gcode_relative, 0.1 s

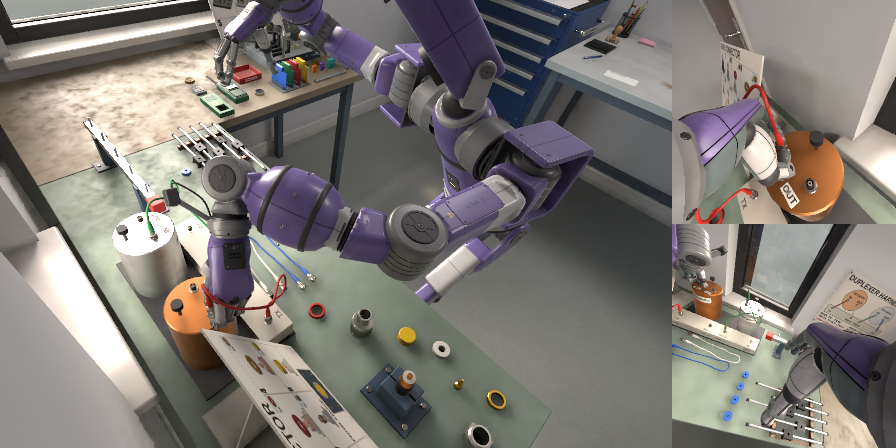R 471 -292 315, -2 14 -99, 99 14 0, 96, tips 15 -12 123, 21 106 124, 4 106 125, -13 107 122. L 697 156 152, 33 -1 -95, -2 -100 0, 4, tips 17 -32 106, 19 -59 109, 6 -44 74, -10 -41 66. Base. Camera 713 503 720, -38 -57 -73, -88 45 11

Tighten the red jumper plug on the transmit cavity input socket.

T2 G91 G1 X-0.3 Y-0.1 Z-1.0 A0.0 B0.0 C-0.5 S0.0
T2 M100 (thumb) 0.4 -6.4 -3.1
T2 M100 (index) 1.2 5.8 -3.4
T2 M100 (middle) 0.0 0.0 -1.6
T2 M100 (ring) 0.0 -0.6 -1.9
